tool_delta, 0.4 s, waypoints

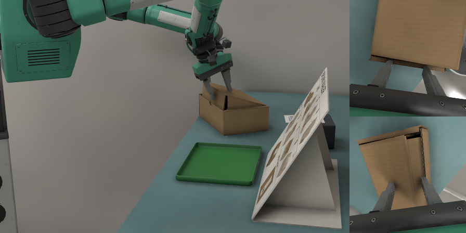R 142 476 1862, 33 94 12, -89 35 -29, 53. L 149 502 2014, 11 93 -34, -96 0 -29, 61. Base. Camera 1475, -1 29 96, 100 2 0

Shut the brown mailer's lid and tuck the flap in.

R500526509489501501517 L496501507500498500499 B500500500
